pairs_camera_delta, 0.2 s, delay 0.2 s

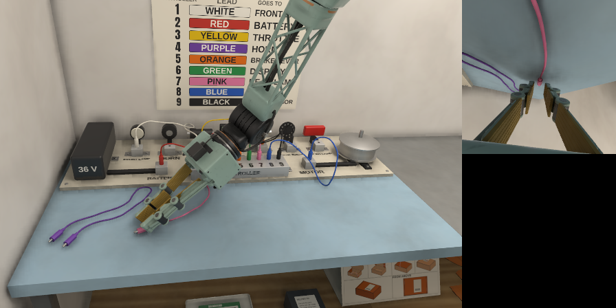R -194 151 791, -72 68 -13, 54 44 -72, 27. Base. Camera 1414, 6 -87 -49

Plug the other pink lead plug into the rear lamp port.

position x=-1 y=+9 z=+6 rotation rx=+0.1 ry=-0.5 rz=-0.3 | base forward=+0 left=+0 turn_left=+0.0
